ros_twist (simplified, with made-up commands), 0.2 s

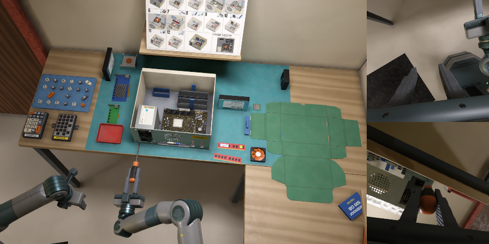R 699 121 869, 100 0 -4, -1 96 -28, 29. L 499 318 962, 0 0 -100, -12 -99 0, 50. Base. Camera 206 -177 2401, 45 6 -89, 11 -99 -1

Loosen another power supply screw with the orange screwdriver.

right_twist: {linear: {x: -0.004, y: 0.000, z: 0.003}, angular: {x: -2.00, y: -0.02, z: 0.00}}
right_gripper: {position: 0.020}
left_twist: {linear: {x: -0.002, y: 0.001, z: 0.001}, angular: {x: 0.00, y: 0.00, z: 0.00}}
left_gripper: {position: 0.050}
cmd_vel: {linear: {x: 0.000, y: 0.000}, angular: {z: 0.00}}
